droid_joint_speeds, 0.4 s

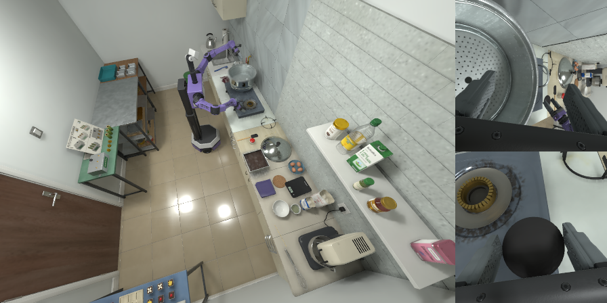R joints 116 53 48 114 37 47 61, 597 -202 147, 68 14 -72, 20 -98 1, 83. L joints 121 59 78 62 110 84 -9, 648 368 451, 54 -61 -58, -4 -71 71, 94. Torso joints 751. Base. Camera 295 -1606 1553, 2 50 -87, 99 -11 -4

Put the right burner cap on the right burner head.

[0.00, 0.00, 0.00, -0.01, 0.01, -0.01, -0.01, 0.18, 0.00, -0.01, 0.00, 0.00, 0.00, -0.01, 0.01, 0.00, 0.000, 0.080, 0.007, 0.464]
